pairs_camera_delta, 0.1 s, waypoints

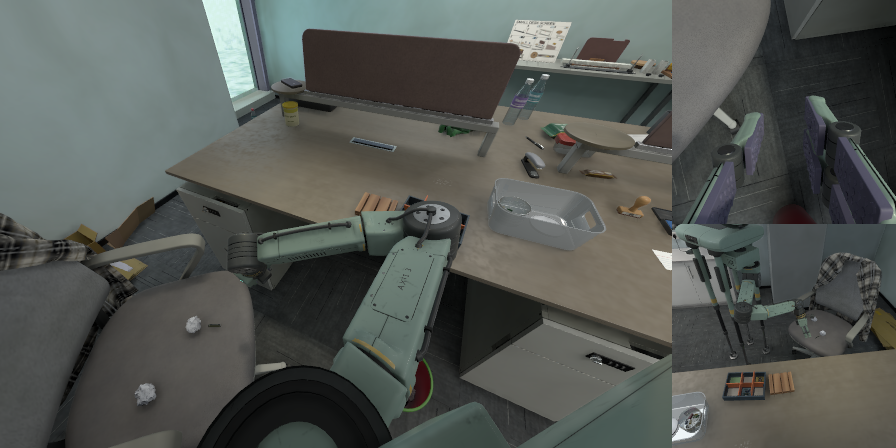R -230 153 714, -18 38 91, 59 -69 41, 30. Base. Camera 1335, 0 -70 -72

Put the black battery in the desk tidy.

position x=-76 y=+62 z=+17 rotation rx=-6.2 ry=-9.1 rz=-13.4 | base forward=+0 left=+0 turn_left=+0.0
